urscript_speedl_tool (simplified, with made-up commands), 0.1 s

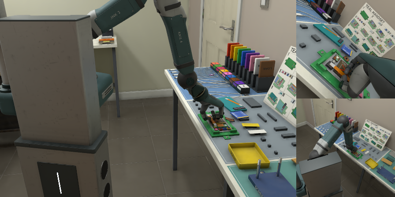R 252 558 1077, 2 100 3, 99 -3 15, 0, tips 18 34 106, 19 55 108, 7 43 71. Base. Camera 573, -1 38 92, 100 3 0

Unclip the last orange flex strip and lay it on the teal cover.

speedl(in_tool([0.002, 0.003, -0.045, 0.00, 0.00, 0.00]), a=5)
rq_move(254)
set_thumb([0.000, 0.000, 0.000])
set_index([0.000, 0.000, 0.000])
set_middle([0.000, 0.000, 0.000])
set_base([0.000, 0.000, 0.00])
